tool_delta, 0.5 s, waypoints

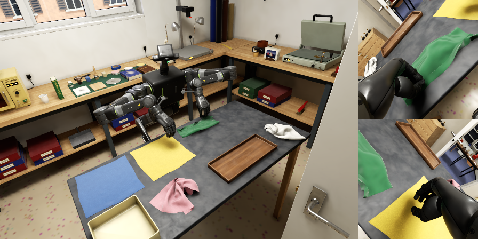R -115 745 1020, 0 100 0, 83 0 -56, 18, tips 15 30 124, 21 63 125, 4 63 125, -13 64 122, -28 66 110. L 91 783 1244, 1 100 0, -37 0 93, 0, tips 12 -45 121, 23 -49 125, 3 -51 126, -13 -51 122, -28 -53 109. Base. Camera 823, -4 54 84, 100 8 0

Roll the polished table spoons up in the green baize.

R501500500500500500501t500499500i501501501m500501500r500500500l500500500 L499500506t500500500i499500500m500501499r500500500l500501500
